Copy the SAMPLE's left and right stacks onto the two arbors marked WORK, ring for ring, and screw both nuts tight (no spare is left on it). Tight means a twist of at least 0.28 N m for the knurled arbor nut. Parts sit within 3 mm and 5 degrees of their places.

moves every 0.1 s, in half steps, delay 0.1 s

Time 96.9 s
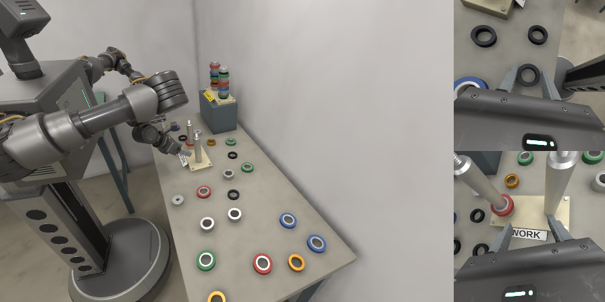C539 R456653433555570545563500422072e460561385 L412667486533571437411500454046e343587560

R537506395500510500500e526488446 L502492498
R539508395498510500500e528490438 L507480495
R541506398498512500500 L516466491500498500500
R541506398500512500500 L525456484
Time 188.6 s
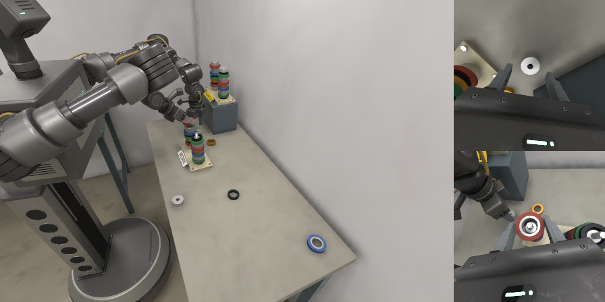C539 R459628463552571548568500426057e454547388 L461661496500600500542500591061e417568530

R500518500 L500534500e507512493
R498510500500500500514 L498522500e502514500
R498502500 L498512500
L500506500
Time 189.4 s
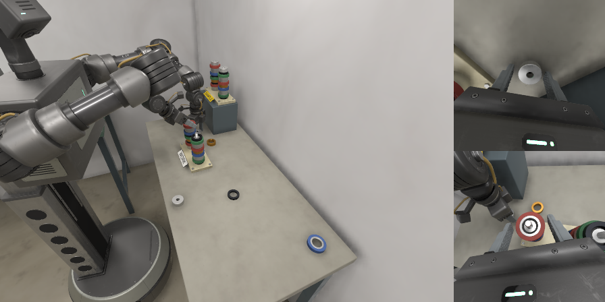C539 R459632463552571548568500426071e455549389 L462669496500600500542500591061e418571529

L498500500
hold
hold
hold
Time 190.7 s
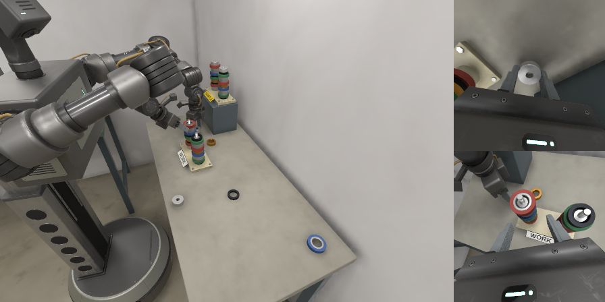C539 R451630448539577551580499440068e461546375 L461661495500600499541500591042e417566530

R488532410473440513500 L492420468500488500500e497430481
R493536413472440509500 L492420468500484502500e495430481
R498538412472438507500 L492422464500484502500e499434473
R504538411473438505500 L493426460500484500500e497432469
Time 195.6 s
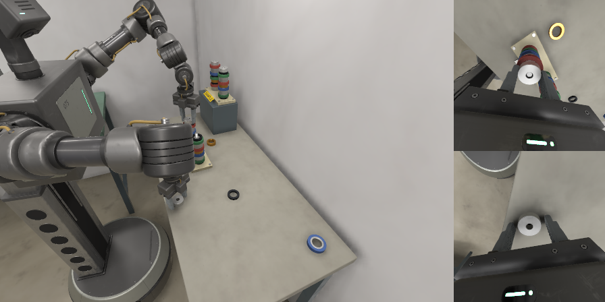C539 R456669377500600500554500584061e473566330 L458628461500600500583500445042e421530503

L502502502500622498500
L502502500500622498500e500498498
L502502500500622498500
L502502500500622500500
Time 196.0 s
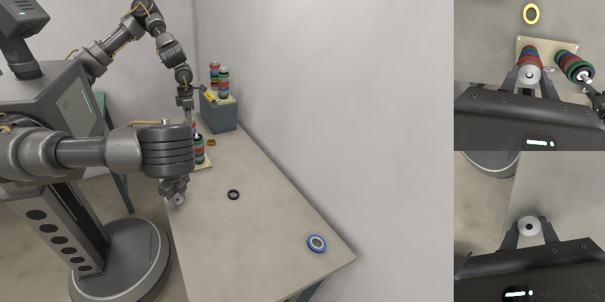C539 R456669377500600500554500584043e473566329 L458629461500600500509500400042e420528502

L502502500500622500500e502504502
R500500500 L502502500500620500500
L502502500500620500500
L502502498500622500500e500502502
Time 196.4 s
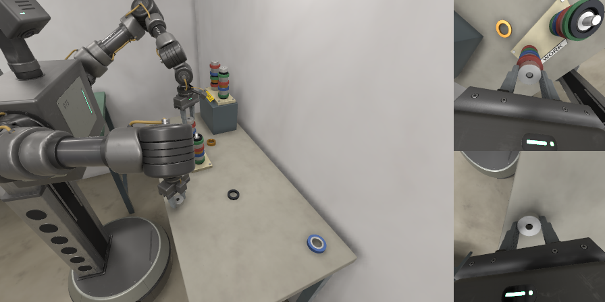C539 R456669378500600500554500584043e473566330 L458629462500600500427500431042e420527501

L502502498500620500500
L502500498498622500500
L502502498498622500500e501504504
L500500498500620500500
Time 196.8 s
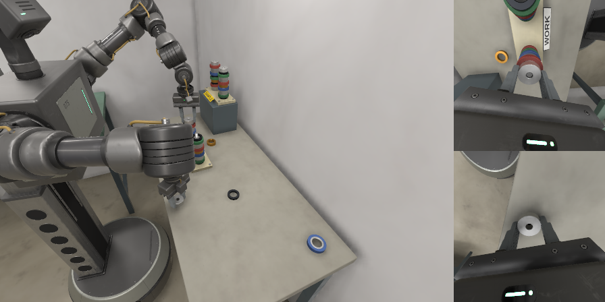C539 R456669378500600500554500584043e473566330 L458629462500600500401500514042e420528501

L500500498500618500500
L500500498500614500500
L500502498500594500510
L500502498500520500503
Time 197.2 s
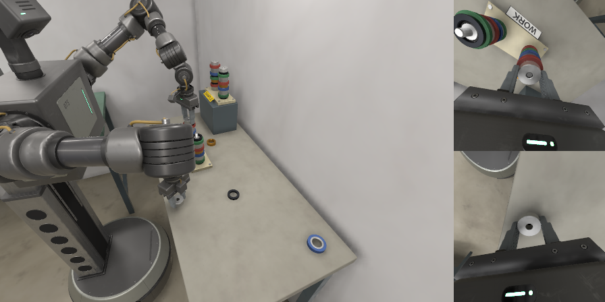C539 R456669378500600500554500584043e473566330 L458629462500600500436500577042e420526500

L500502500500442500516
L500500502500398500500
L500500500500382500500e504512511
L500498500500380500500
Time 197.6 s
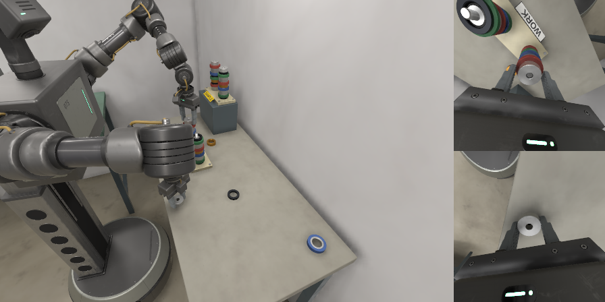C539 R456669378500600500554500584043e473566329 L458629462500600500405500532058e420529502

L500498500500380500500
L498500500500380500500
L500500500500380500500e504514509
L500500500500380500500
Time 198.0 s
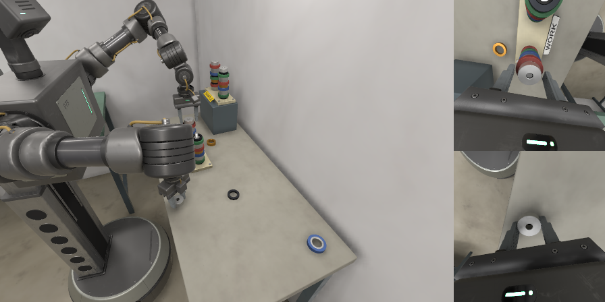C539 R456669378500600500554500584043e473566330 L458629462500600500416500446058e421532505

L500500500500378500500
L500500500500380500500e503514509
L500500500500380500500
L498500500500380500500
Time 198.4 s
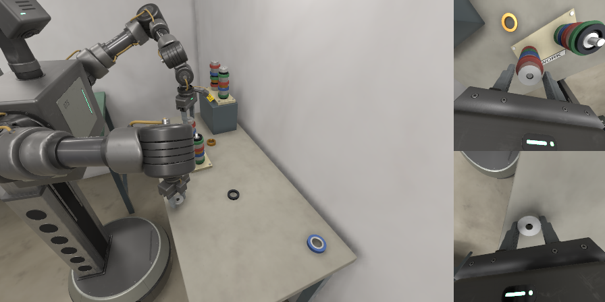C539 R456669378500600500554500584043e473566330 L458629462500600500479500402058e422535506

L500500500500380500500
L500500500500380500500e506512503
L500500500500380500500
L498500500500380500500
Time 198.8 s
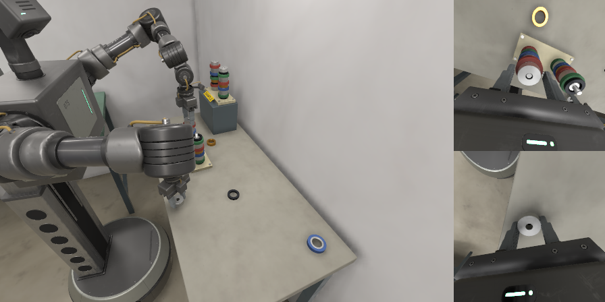C539 R456669378500600500554500584043e473566330 L458629462500600500572499430058e423539509

L498500500500380502500e503504496
L500500500500378502500e499490492
L500500498500382500489
L500500500500386500500
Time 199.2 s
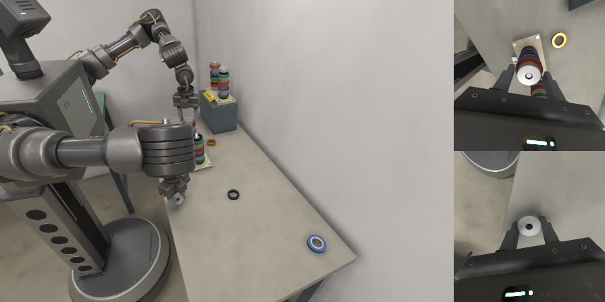C539 R456669378500600500554500584043e473566330 L458629462500600500600500501058e423539508

L500500502500400500500e499494496
L500500500500438500500
hold
hold
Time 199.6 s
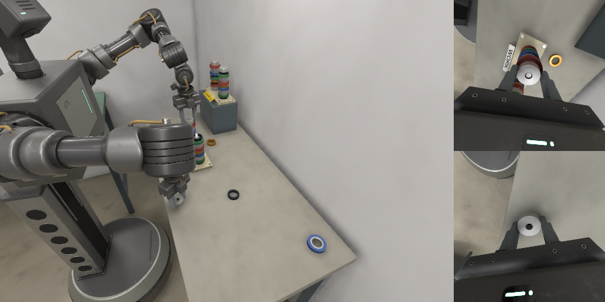C539 R456669378500600500554500584043e473566330 L458629461500600500583500556047e423539508

hold
L500500502
hold
hold
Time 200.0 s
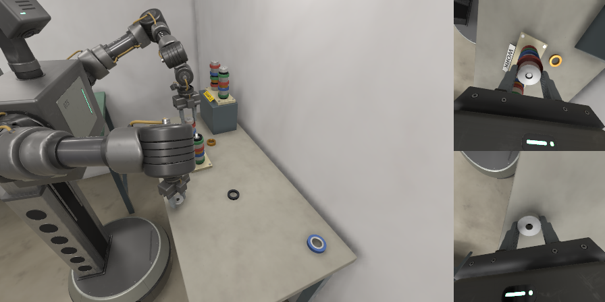C539 R456669378500600500554500584043e473566330 L458629462500600500583500556047e423539508

hold
L500500500500542500491e497488493
L500500500500586500500
L500498500500610500500
L500498500500616500500e496482489
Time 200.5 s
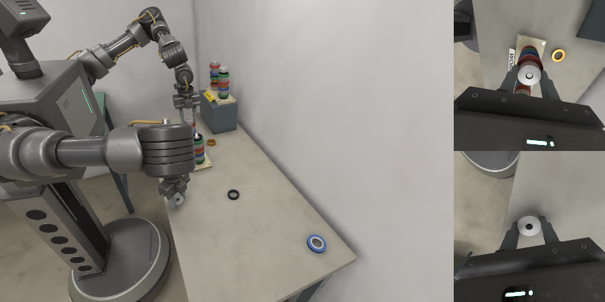C539 R456669378500600500554500584043e473566330 L458629461500600500598500519043e423537507

L500498500500620498500
L502498500500620498500
L502498500500622500500e494482489
L502498500500620498500
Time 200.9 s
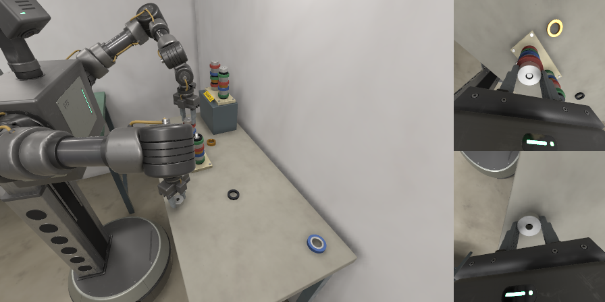C539 R456669378500600500554500584043e473566330 L458629461500600500583500444043e422534506

L502498500500622498500
L502498500500620500500e494480489
L502498500500620500500
L502498500500620498500
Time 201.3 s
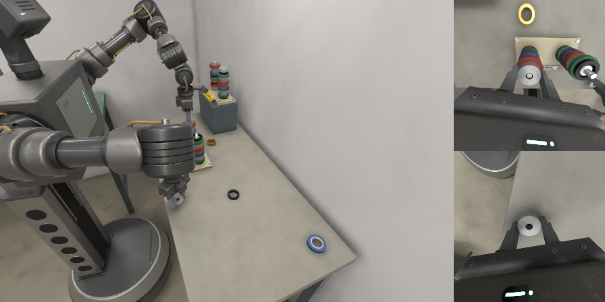C539 R456669378500600500554500584043e473566330 L458629461500600500498500400043e421530502

L502498500498622500500
L502498500498622500500e498498500
L502498500500622500500
L502498500500622500500
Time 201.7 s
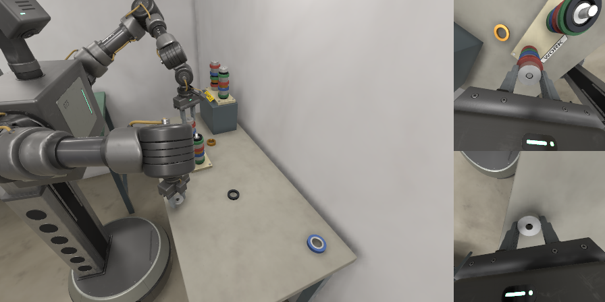C539 R456669377500600500554500584043e473566329 L458629462500600500420500440043e420528501

L502498500498620500500e499502504
L500498500498620500500
L500498500500620500500e500500502
L500498500500620500500e502504502
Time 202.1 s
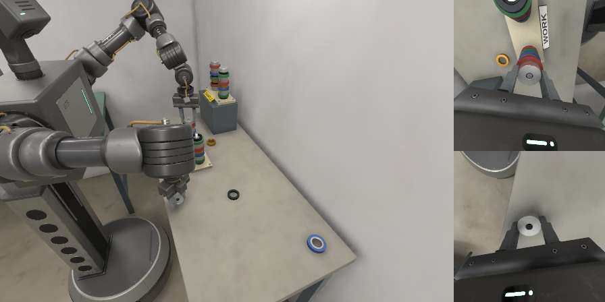C539 R456669378500600500554500584043e473566329 L458629462500600500401500514043e420528501

L502498500500614500500
L502498500500594500510
L500498500500518500500
L500498500500440500515
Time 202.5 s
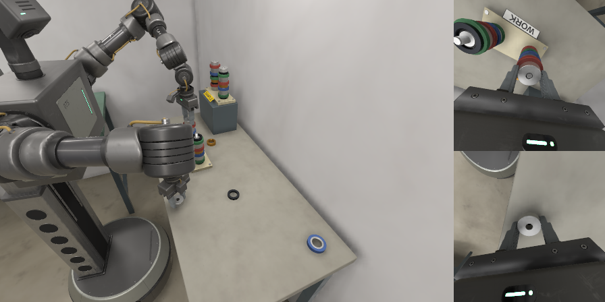C539 R456669378500600500554500584043e473566330 L458629462500600500443500582043e420528501

L500498500500398500500
L500500500500384500500
L500502500500380500500e504514511
L500502500500380500500
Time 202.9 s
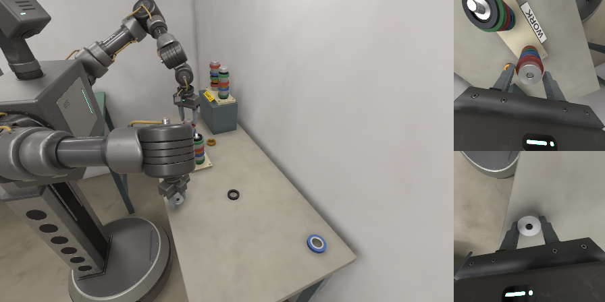C539 R456669378500600500554500584043e473566330 L458629462500600500405500532058e421531503

L500500500500380500500
L498500500500378500500
L500500500500380500500e503512507
L500500500500378500500
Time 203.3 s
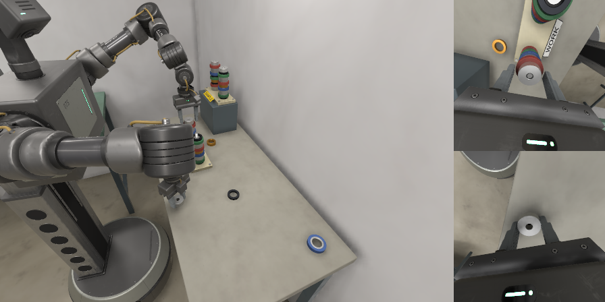C539 R456669378500600500554500584043e473566330 L458629462500600500423500436058e422535506

L500498500500380500500
L498500500500380500500
L500500500500380500500e505512505
L500500500500378500500
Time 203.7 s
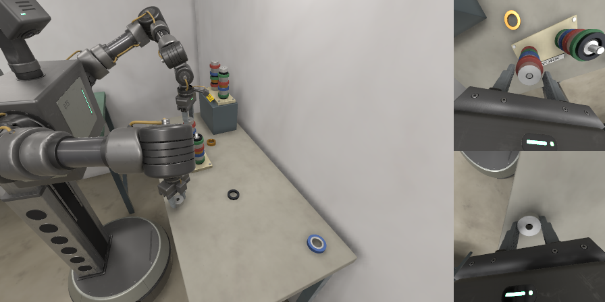C539 R456669378500600500554500584043e473566330 L458629461500600500501500400058e423538508

L500500500500380500500
L498500500500378500500e502508502
L500500500500380502500e497490493
L500500500500380502500
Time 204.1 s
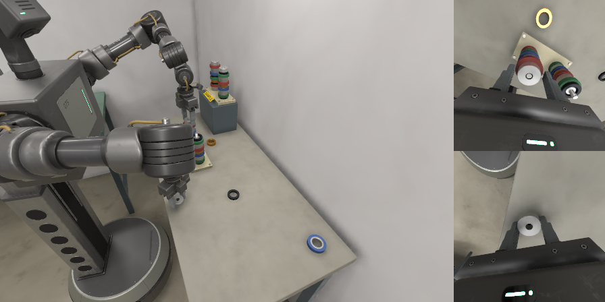C539 R456669378500600500554500584043e473566329 L458629462501600500579499439058e423539509

L500498500500378500500
L500500500500378500500e500498498
L500500500500380500500e497488493
L498498500500380500500
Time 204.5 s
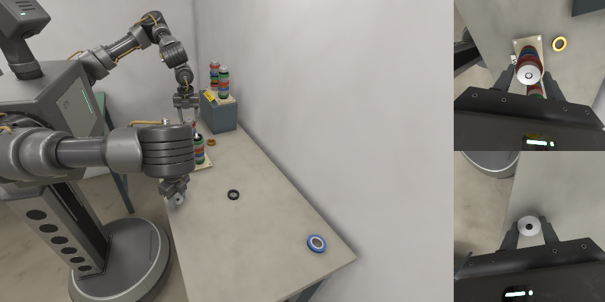C539 R456669378500600500554500584043e473566330 L458629462500600500597500524058e423539508

L498500500500380502500e504508503
L500502500500380502489e501494496
L500500500500388500500
L498498500500402500500e500504502
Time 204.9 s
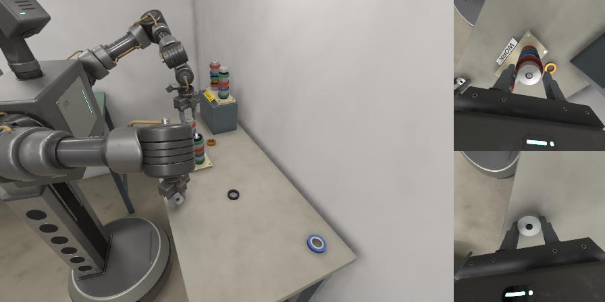C539 R456669378500600500554500584043e473566330 L458629462500600500543500590052e424540508

L500500500500440500500
L500500500500478500500
L500500500
hold
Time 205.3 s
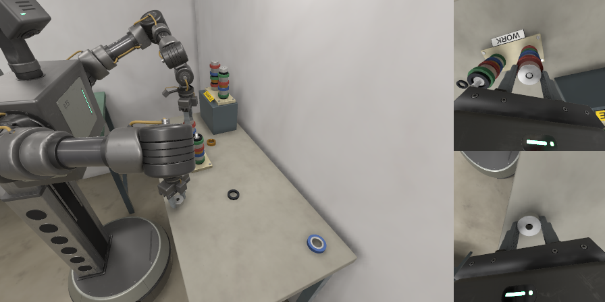C539 R456669378500600500554500584043e473566329 L458629462500600500507500600047e424540509

hold
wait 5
L500500502500542500491
L500500502500586500500
L500500500500608500500e495484493
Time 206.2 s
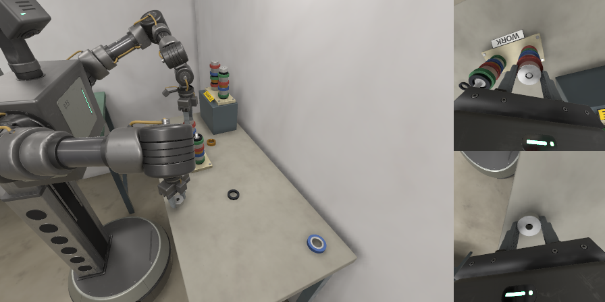C539 R456669378500600500554500584043e473566329 L458629462500600500519500598047e423540509

L500500502500616500500
L500500502500620500500
L500500502500620498500e496482491
L500500502500622498500
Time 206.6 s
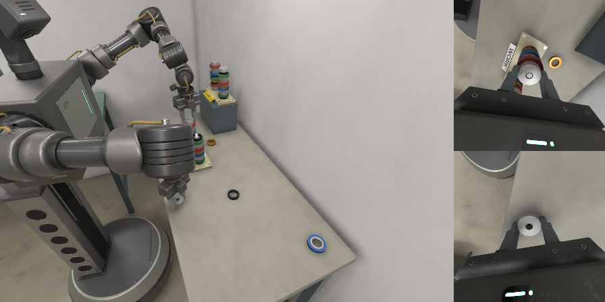C539 R456669377500600500554500584043e473566329 L458629461500600500586500551042e423537507

L500500502500620500500
L502500502500620500500e494480487
L502500502500622498500
L502500502500620498500
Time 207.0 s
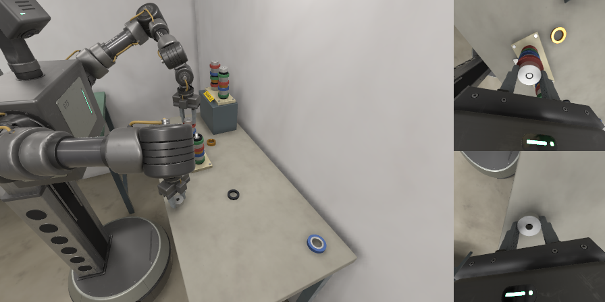C539 R456669377500600500554500584043e473566330 L458629461500600500589500455042e421532505

L502500502500622498500
L502500502500620498500e494480487
L502500502500620498500
L502500502500622498500
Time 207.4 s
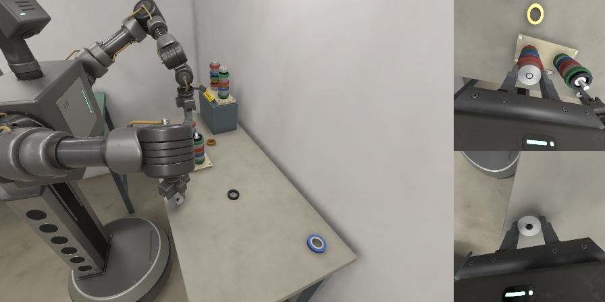C539 R456669377500600500554500584043e473566330 L458629461500600500520500402042e421529502

L502500502500622500500e500498500
L502500502500622500500
L502500500500620500500
L502500500500620500500e499504504
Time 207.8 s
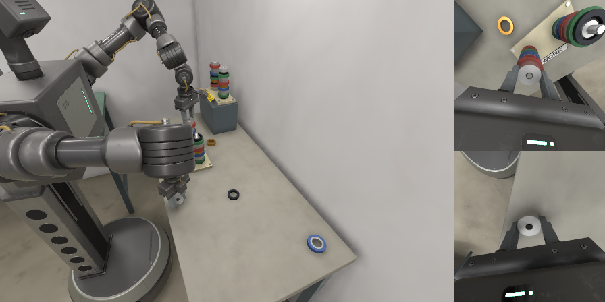C539 R456669377500600500554500584043e473566330 L458630462500600500436500423042e420528501

L502500500498622500500
L502500500498622500500
L500500500500620500500e502502502
L500500500500614500500
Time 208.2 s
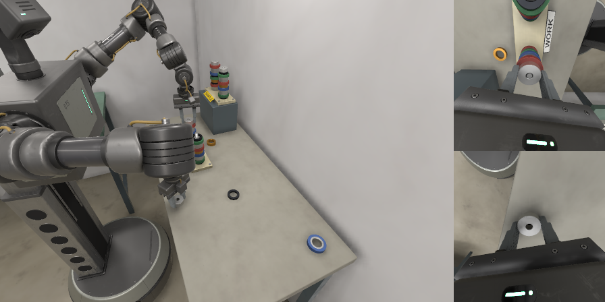C539 R456669378500600500554500584043e473566330 L458630462500600500400500502042e420529502

L500500500500594500510
L500500500500520500503
L500500500500440500516
L500500500500396500500
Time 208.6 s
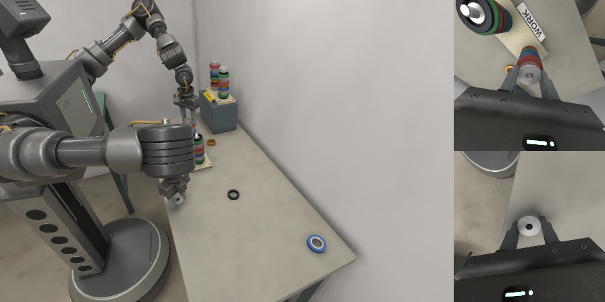C539 R456669377500600500554500584043e473566330 L458630462500600500408500539045e421529502

L500500502500382500500e502512511
L500500500500380500500
L500500498500380500500
L500500500500380500500
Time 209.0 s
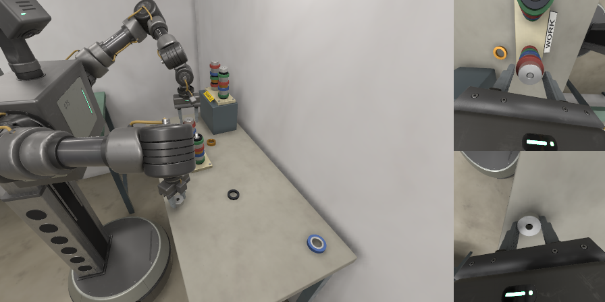C539 R456669378500600500554500584043e473566330 L458630462500600500411500455058e422533505

L500500502500380500500e502512511
L500500500500378500500
L498500500500380500500
L498500500500378500500
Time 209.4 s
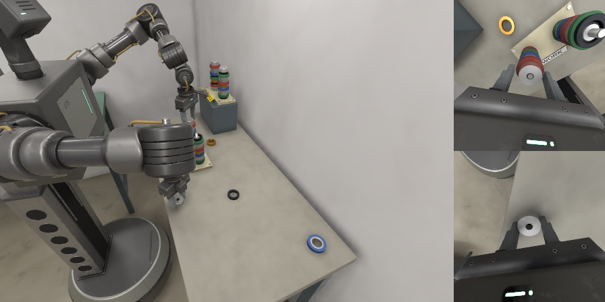C539 R456669378500600500554500584043e473566330 L458630462500600500479500402058e422536507

L500500500500380500500e506514503
L500500500500380500500
L500498500500378500500
L500500500500378502500e506514503
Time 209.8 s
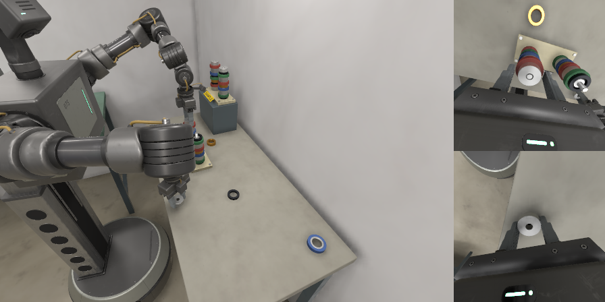C539 R456669378500600500554500584043e473566330 L458629462501600500563499423058e423540509

L500500500500380502500e502504498
L500500500500380500500e499492494
L498500500500380500500
L498500500500380500500e504510503
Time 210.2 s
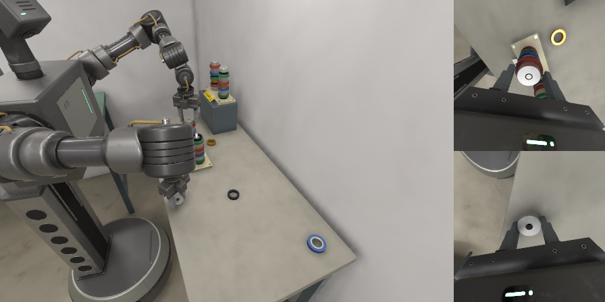C539 R456669378500600500554500584043e473566330 L458630462500600500600500501058e423540509

L500500500500378500500e501498496
L502500500500380500500e499490494
L500498500500382500489
L498498500500386500500
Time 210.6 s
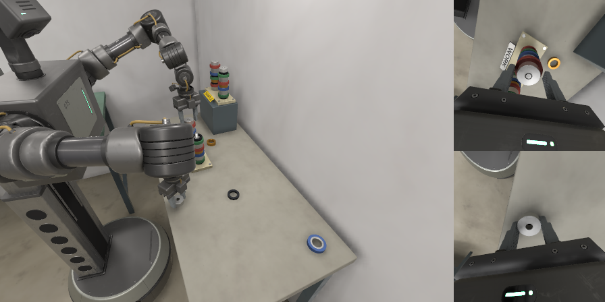C539 R456669378500600500554500584043e473566330 L458630462500600500561499579058e424540509

L500500500500400500500e504512503
L500502500498438500500
L500500500498478500500
hold
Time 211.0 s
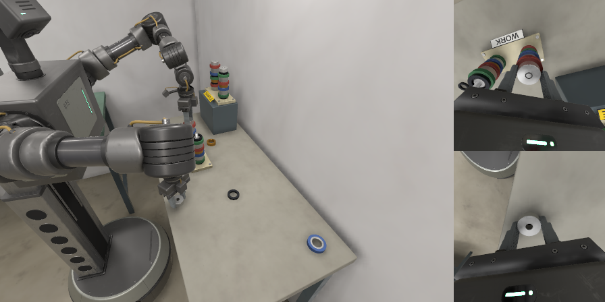C539 R456669378500600500554500584043e473566330 L458630462500600500507500600047e424542510

hold
hold
hold
L498500500500534500486
L498500500502570500500
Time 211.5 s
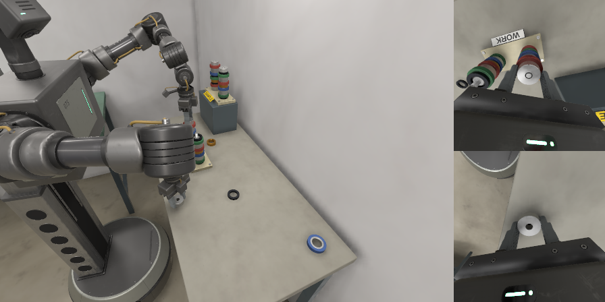C539 R456669378500600500554500584043e473566330 L458629462500600500510500600047e424542510

L500500500502596500500e498484489
L500500502500610500500
L500500502500620500500
L500500502500622500500e496482489
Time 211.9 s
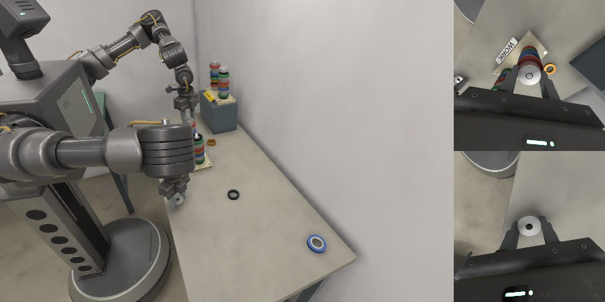C539 R456669377500600500554500584043e473566330 L458630461500600500575500566043e423539508

L500500502500620500500
L500500502500620500500
L500500502500620500500e496482489
L500500502500620500500
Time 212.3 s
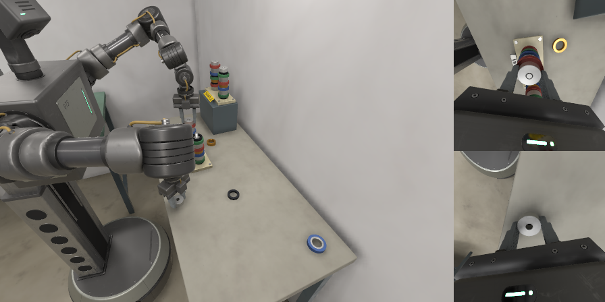C539 R456669377500600500554500584043e473566329 L458630461500600500599500483043e422535507

L500500502500620500500
L500500502500622498500e496482487
L500500502500622498500
L500500502500622498500
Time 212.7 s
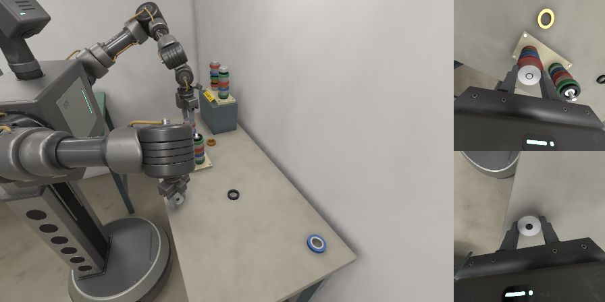C539 R456669377500600500554500584043e473566330 L458630461500600500558500419043e422533505

L500500502500620500500e494482487
L500500502500620500500
L500500502500620500500
L500500502500618500500e500500502
